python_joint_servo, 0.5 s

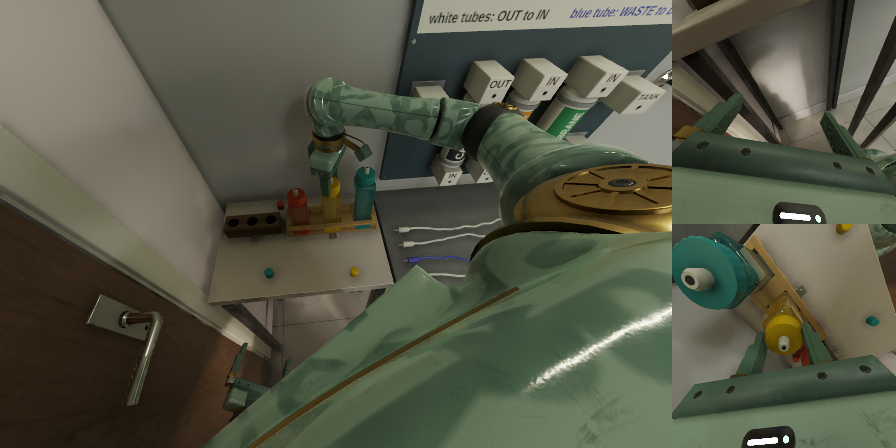R joints 61 55 -61 101 110 -115 48, 458 -316 983, 0 0 -100, -52 85 0, 48. L joints -20 9 -26 83 127 -17 22, 285 34 726, 68 -62 -39, -73 -52 -46, 110. Torso joints 400. Base. Head -39 54. Camera 102 -46 1427, 46 -37 -81, -63 -78 0
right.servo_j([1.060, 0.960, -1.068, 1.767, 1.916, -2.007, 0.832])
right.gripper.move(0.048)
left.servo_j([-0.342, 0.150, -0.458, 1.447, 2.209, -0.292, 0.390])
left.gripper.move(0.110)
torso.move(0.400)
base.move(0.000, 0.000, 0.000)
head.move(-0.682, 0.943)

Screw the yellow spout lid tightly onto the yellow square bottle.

right.servo_j([1.147, 0.982, -1.194, 1.766, 1.919, -1.927, 1.861])
right.gripper.move(0.038)
left.servo_j([-0.342, 0.150, -0.458, 1.448, 2.209, -0.290, 0.390])
